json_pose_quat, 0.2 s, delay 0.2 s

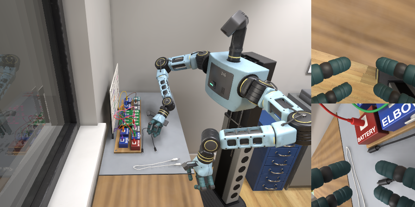R 476 -55 77, 67 45 -58, -35 -50 -79, 26, tips 19 -21 109, 19 21 109, -19 21 109, -19 -21 109. L 435 380 135, 12 0 -99, 0 -100 0, 27, tips 19 22 109, 19 -21 109, -19 -22 109, -19 21 109. Base. Camera 839 910 854, -33 -81 -48, -93 35 4
{"right": {"position": [0.476, -0.055, 0.077], "rotation": [0.377, -0.826, 0.330, -0.257], "gripper": 0.026, "thumb": [0.019, -0.021, 0.109], "index": [0.019, 0.021, 0.109], "middle": [-0.019, 0.021, 0.109], "ring": [-0.019, -0.021, 0.109]}, "left": {"position": [0.435, 0.380, 0.135], "rotation": [0.000, 0.998, 0.002, 0.060], "gripper": 0.027, "thumb": [0.019, 0.022, 0.109], "index": [0.019, -0.021, 0.109], "middle": [-0.019, -0.022, 0.109], "ring": [-0.019, 0.021, 0.109]}, "base": [0.000, 0.000, 0.000]}

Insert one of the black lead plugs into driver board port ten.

{"right": {"position": [0.467, -0.057, 0.058], "rotation": [0.272, -0.802, 0.518, -0.123], "gripper": 0.027, "index": [0.019, 0.022, 0.109]}}
